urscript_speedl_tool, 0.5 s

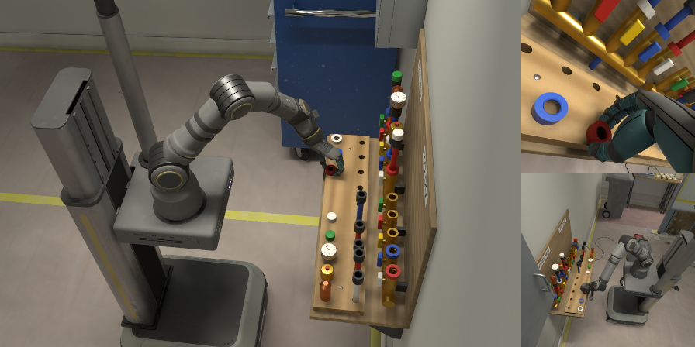R 119 1310 1134, 3 100 -2, 80 -3 -59, 29, tips 13 17 105, 20 58 106, 5 59 106. Base. Camera 1348, -5 76 65, 100 7 0

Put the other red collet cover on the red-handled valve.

speedl(in_tool([-0.003, 0.006, -0.022, 0.00, 0.00, 0.00]), a=5)
rq_move(219)
set_thumb([0.001, 0.030, -0.006])
set_index([-0.001, -0.008, -0.004])
set_middle([0.000, -0.007, -0.004])
set_base([0.000, 0.000, 0.000])
